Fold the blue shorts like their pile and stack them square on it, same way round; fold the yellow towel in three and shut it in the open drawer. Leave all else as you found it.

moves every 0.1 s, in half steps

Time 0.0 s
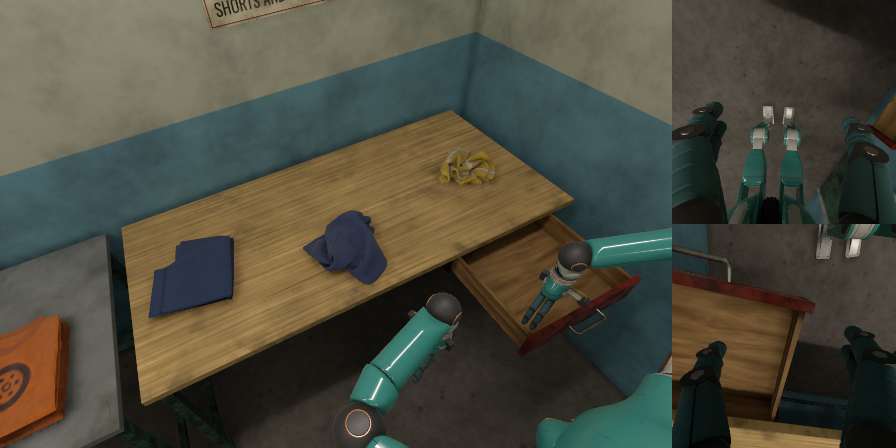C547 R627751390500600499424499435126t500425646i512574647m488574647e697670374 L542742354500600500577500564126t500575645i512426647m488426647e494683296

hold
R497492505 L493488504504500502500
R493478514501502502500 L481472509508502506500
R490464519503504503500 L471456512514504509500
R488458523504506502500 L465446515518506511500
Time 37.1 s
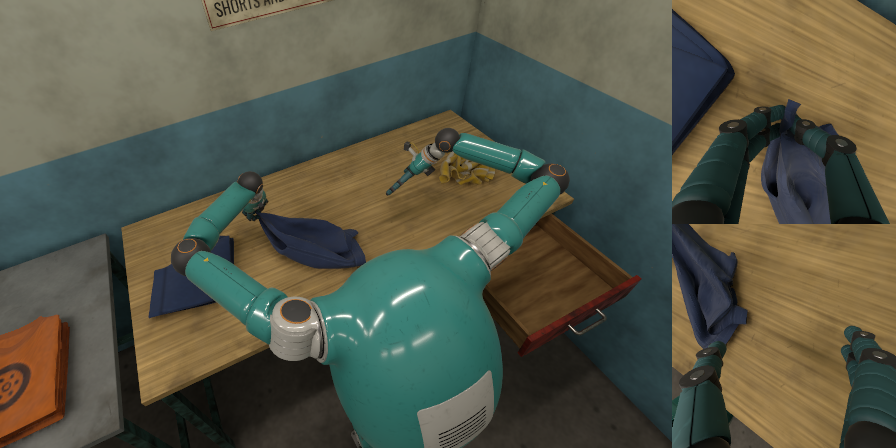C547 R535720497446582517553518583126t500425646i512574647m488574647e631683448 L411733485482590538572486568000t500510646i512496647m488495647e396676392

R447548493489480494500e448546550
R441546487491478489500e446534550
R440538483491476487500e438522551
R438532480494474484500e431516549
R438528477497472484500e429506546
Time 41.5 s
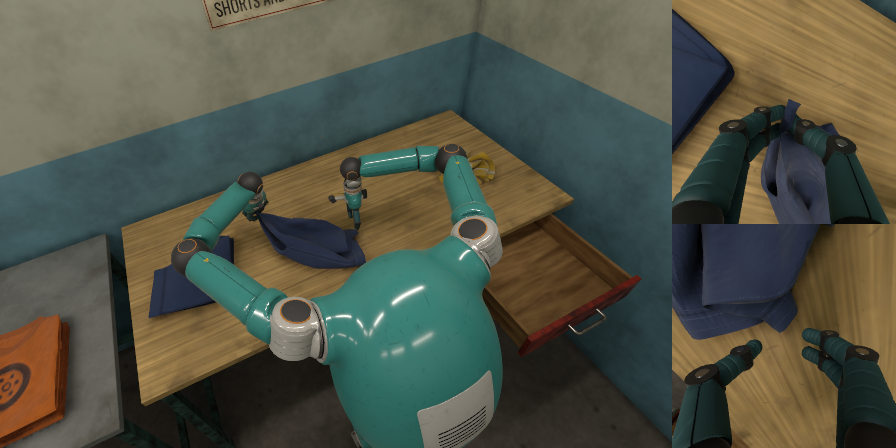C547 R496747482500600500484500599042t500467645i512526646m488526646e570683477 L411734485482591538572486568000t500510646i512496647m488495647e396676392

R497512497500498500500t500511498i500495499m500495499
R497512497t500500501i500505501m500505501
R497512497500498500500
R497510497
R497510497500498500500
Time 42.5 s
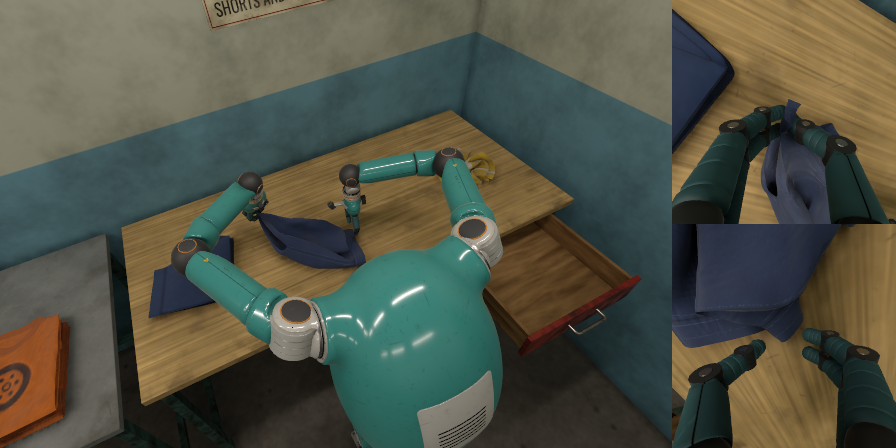C547 R494752480500600500481500598040t500471646i512528647m488528647e569686477 L411734485482591538572486568000t500510646i512496647m488495647e396676392

R497518500
R497522500500498500500
R497526497
R497530497
R496528498
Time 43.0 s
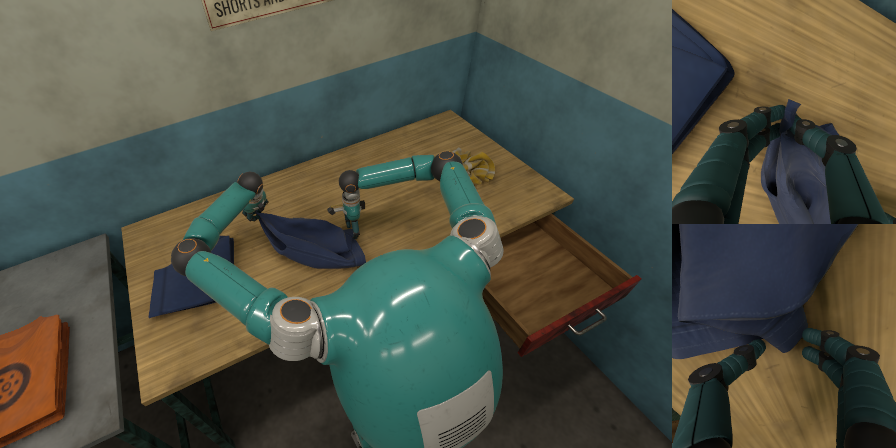C547 R494759480500600500480500598041t500471646i512528647m488528647e567690477 L411734485482591538572486568000t500510646i512496647m488495647e396676392

R497524500
R499520498
R499512498
hold
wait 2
Rt500505500i500495500m500495500
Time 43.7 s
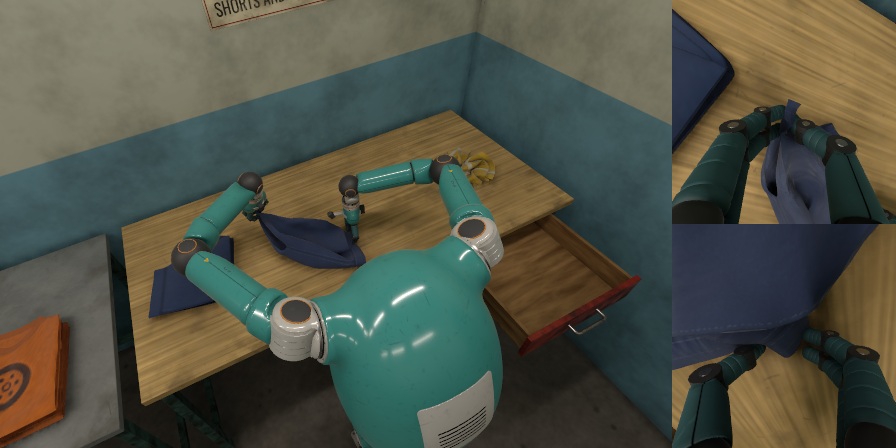C547 R493763480500600500480500598040t500471645i512528646m488528647e567692476 L411734485482591538572486568000t500510646i512496647m488495647e396676392

hold
Rm500495500
Rt500505500i500495500m500495500
Rt500505500i500495500m500495500
Ri500495500m500495500
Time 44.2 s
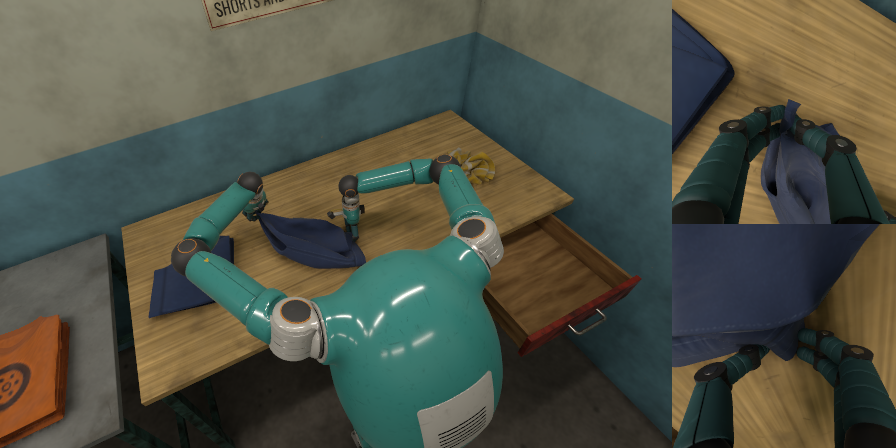C547 R493763480500600500480500598028t500477645i512522647m488521647e567692476 L411734485482591538572486568000t500510646i512496647m488495647e396676392

Rt500505500i500495500m500495500
Rt500505500i500495500m500495500
Rt500505500i500495500m500495500
Rt500505500i500495500m500495500
Rt500505500i500495500m500495500
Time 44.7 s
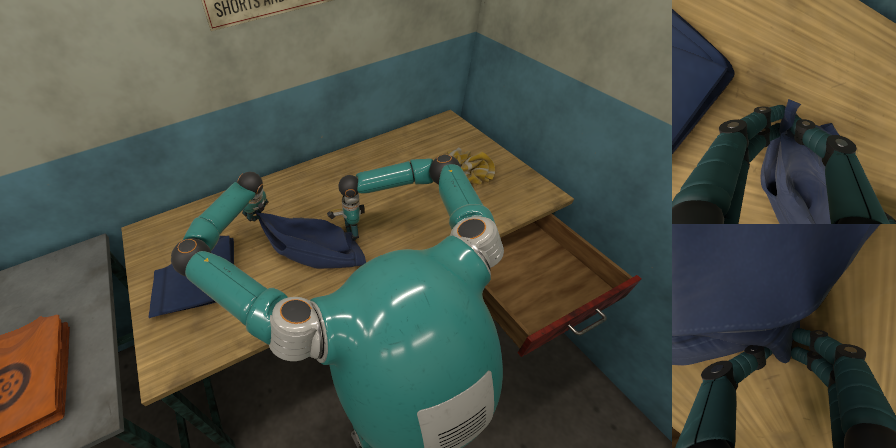C547 R493763480500600500480500598016t500483645i512517647m488514647e567692476 L411734485482591538572486568000t500510646i512496647m488495647e396676392

Rt500505500i500495500m500495500
Rt500505500i500494500m500495500
Rt500505500i500494500m500495500
Rt500505500i500494500m500495500
Rt500505500i500494500m500495500
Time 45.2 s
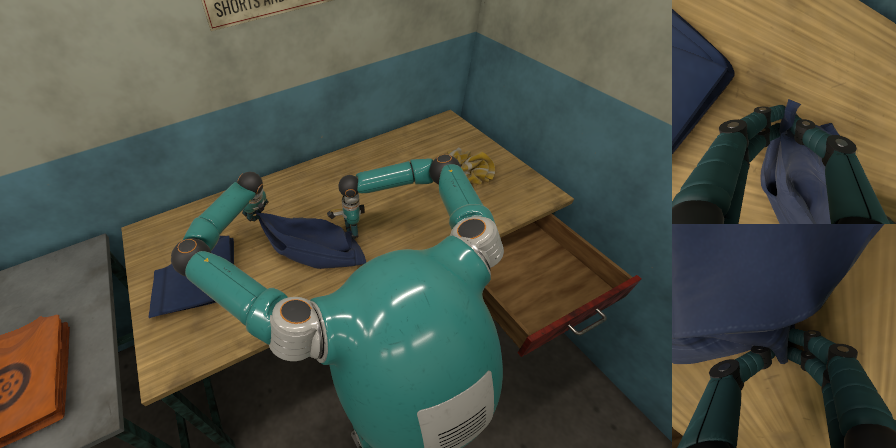C547 R493762480500600500480500598004t500489646i512511647m488508647e567692476 L411734485482591538572486568000t500510646i512496647m488495647e396676392

Rt500505500i500494500m500494500
Rt500506499i500493499m500494499
Rt500501499i500492499m500493499
Rt500507497i500494497m500494497
Rt500516493i500487494m500487494
Rt500525487i500482490m500481490
Rt500526486i500480490m500479489
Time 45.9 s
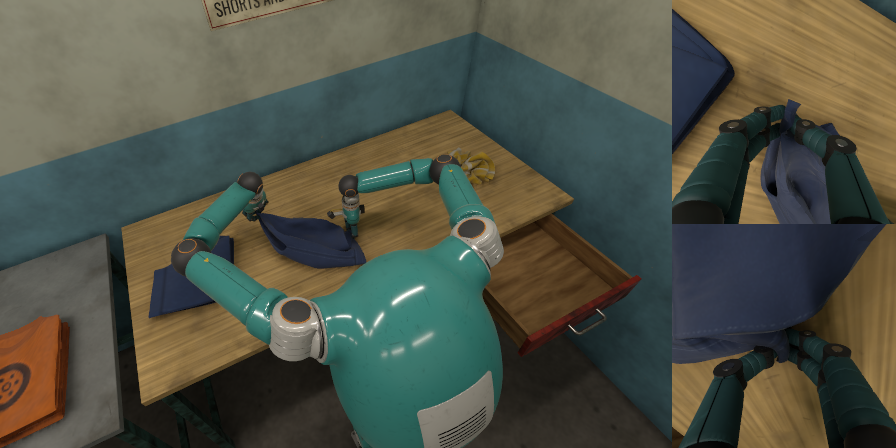C547 R493762480500600500480500598000t500492646i512506647m488505648e567692476 L411734485482591538572486568000t500510646i512496647m488495647e396677392

Rt500525486
hold
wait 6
Lt500476487i500518491m500517491
Lt500489493i500506495m500505495
Lt500510499i500484500m500485500
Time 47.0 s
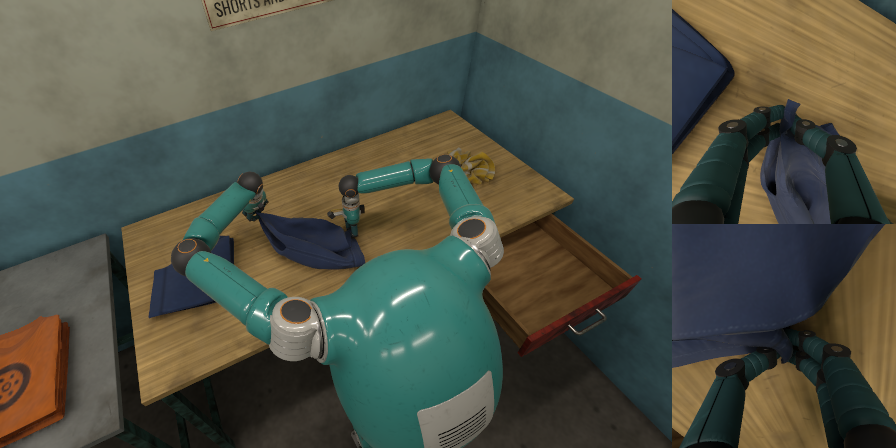C547 R493763480500600500480500598000t500495644i512506647m488503647e567692476 L411734485482591538572486568000t500510645i512494647m488493646e396676392

Lt500524500i500476500m500476500
Lt500526501i500476501m500476501
Lt500520500i500479500m500480500
Lt500508500i500489500m500489500
Lm500495500
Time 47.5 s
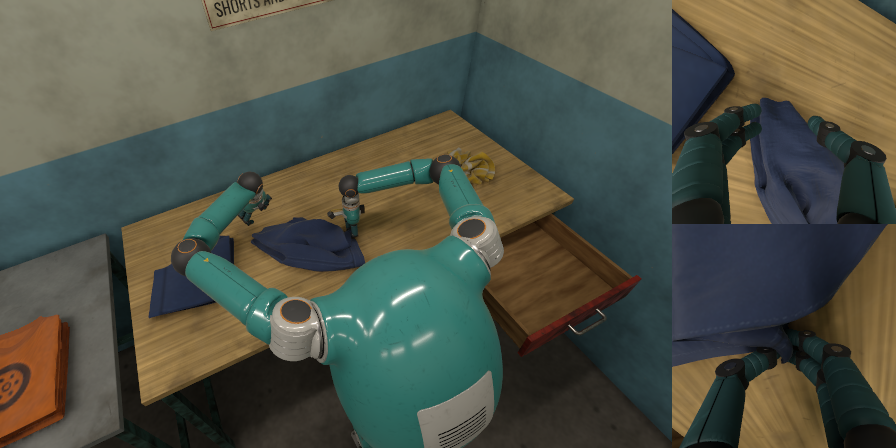C547 R493763480500600500480500598000t500495644i512506647m488503647e567692476 L411734485482591538572486568052t500536646i512467647m488466647e396676392

hold
hold
R500484500500502500500 L493488495501506502500t500502500i500497500m500498500
R500464500498504501500 L486474491503510503500t500510500i500489500m500489500
R499448498500504503500 L481464487504510505500t500518500i500481500m500481500
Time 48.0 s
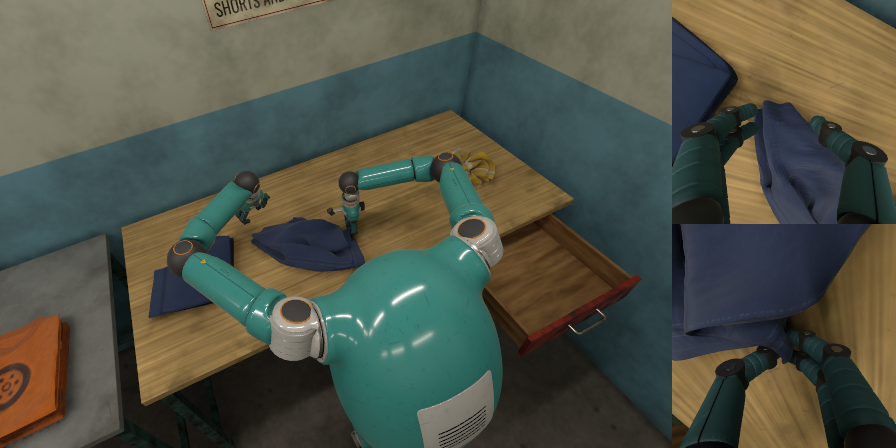C547 R493757480499600500482500598000t500495644i512506647m488503647e567690477 L409730484482590540575486565063t500541646i512460647m488460647e395675390

R500446497498504504500e510468502 L480462486505512506500t500517500i500483500m500483500
R499444498498506504500m500482490 L480460486505514506500i500489499
R499442498498506504500 L478460484505514506500
R500440497498506504500 L476458484505514506500
R499436498498506504500 L476454484505514506500
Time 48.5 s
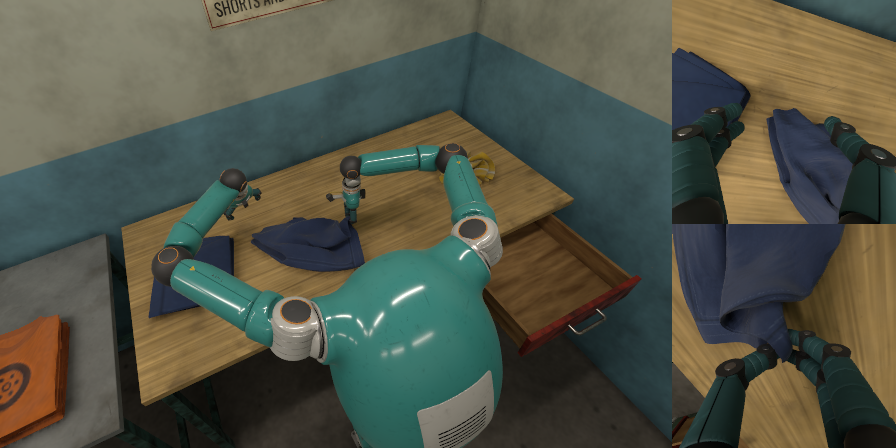C547 R493742479495600499487500599000t500495644i512506647m488503647e570682477 L403719480482586547583488554091t500555646i512446647m488447647e391670382

R500432500498506504500 L476452484507516508500
R500430500500506506500 L474450483508516506500
R499428498502508509500 L473448481508516506500
R498426501505510514500e523462496 L474450480508518506500
R497424503506512519500 L488458474512518505500
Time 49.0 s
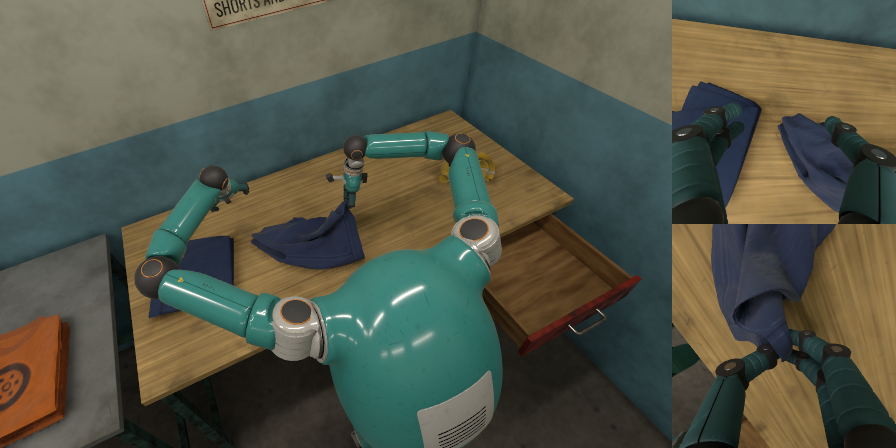C547 R493722479486599502494497600000t500495644i512506647m488503647e574673476 L396705475486581557592489539092t500555646i512446646m488447647e387666371

R498420504507514523500 L501468467517518501500
R497418503510514526500 L508472467521518500500
R497418503510514526500t500520488 L509474465521518500500e488488425
R497418503508516527500 L509472465521518500500m500499500
R498416504508516527500 L509470465523518499500
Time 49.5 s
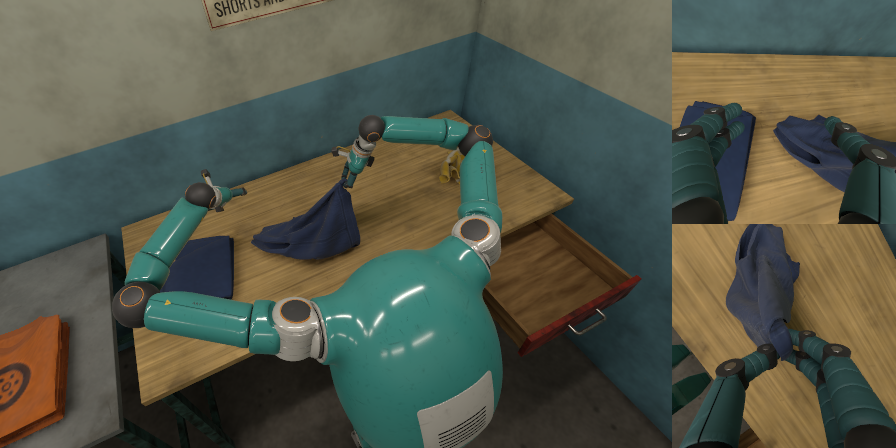C547 R491700480463592513510490599000t500496644i512506647m488503647e584666474 L399697466496568573597484520092t500555646i512446646m488446647e383663353

R498416504510514526500 L509472465523520499500
R497414503510514526500e529468485 L509472465523520499500
R495414504510516526500 L509472465523520499500
R497416503510516526500 L510472462523520499500
R497418503508516527500 L508474464521520500500
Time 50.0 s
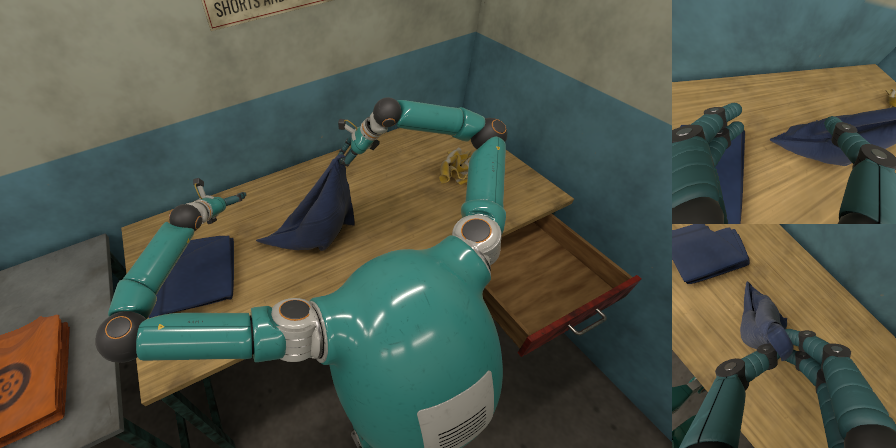C547 R490677481445579528527485595000t500496644i512506647m488503647e591658471 L402689456511551585598481498092t500555646i512446646m488446647e384661334

R498416504510516526500 L509472465523518502500
R497416503510514526500 L511472467523518502500
R497418503510514526500 L509474468521520500500
R497426503508514525500 L508476469520518499500
R495432504508512522500e505478490 L508478472518516500500
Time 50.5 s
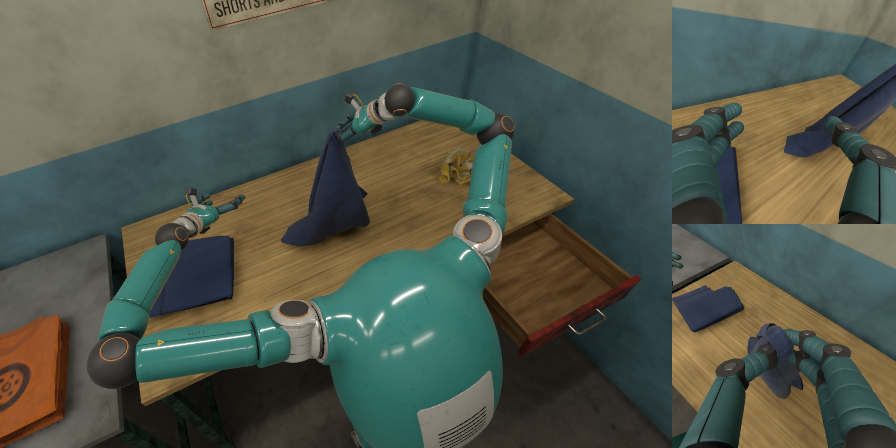C547 R489655482434562542543486589000t500496644i512506647m488502647e593653468 L405681448526534591596484479092t500555646i512446646m488446647e389657321

R495432504508512522500 L508478472518516500500
R497428503508514525500 L508474472520516501500
R496426501508514525500 L508474472520516501500
R496430501508514522500 L508476472520518499500
R496442501509510519500 L506478476517514498500
